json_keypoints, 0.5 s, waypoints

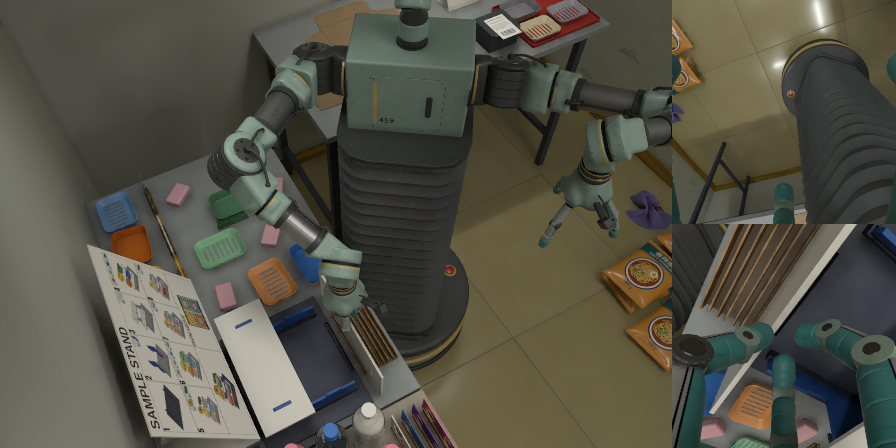R 501 -86 147, -2 2 -100, 64 -77 -3, 19, tips 0 -17 147, 15 9 146, -15 8 147. L 344 361 377, 0 0 -100, 72 -70 -1, 142, tips 0 82 147, 71 -41 147, -71 -41 147. Base. Camera 1134 36 1419, -57 -12 -82, -15 99 -4
{"right": {"points": [503.3, -88.7, 267.3, 488.3, -71.2, 148.0, 512.9, -101.0, 146.8], "thumb": [0.0, -17.4, 146.6], "index": [15.2, 8.6, 146.5], "middle": [-14.9, 8.4, 146.7]}, "left": {"points": [344.4, 360.9, 497.3, 402.1, 304.9, 376.8, 285.6, 417.7, 377.8], "thumb": [0.0, 82.0, 146.6], "index": [71.1, -41.0, 146.5], "middle": [-71.1, -41.0, 146.5]}, "base": [0.0, 0.0, 0.000]}

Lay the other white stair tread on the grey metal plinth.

{"right": {"points": [500.5, -84.2, 221.6, 488.7, -68.0, 101.7, 511.3, -99.7, 101.5], "thumb": [0.0, -17.5, 146.6], "index": [15.0, 8.8, 146.7], "middle": [-15.0, 8.5, 146.8]}, "left": {"points": [344.4, 360.3, 497.5, 402.0, 304.4, 377.0, 285.6, 417.2, 378.0]}, "base": [0.0, -0.1, 0.000]}
